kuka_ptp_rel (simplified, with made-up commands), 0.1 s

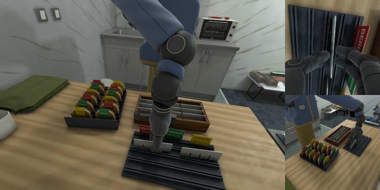R joints 112 -3 -129 76 -57 35 -22, 844 130 66, -7 -1 -100, -98 -20 7, 12, tips 0 -18 176, 15 16 177, -15 17 178. Torso joints 604. Base. Camera 1167 160 503, -79 -23 -57, -31 95 5

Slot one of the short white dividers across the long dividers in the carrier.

GRIP(11.1)
SET_thumb({thumb_x 0.0, thumb_y 1.3, thumb_z 0.1})
SET_index({index_x 0.0, index_y -1.6, index_z 0.0})
SET_middle({middle_x 0.0, middle_y -1.5, middle_z 0.0})
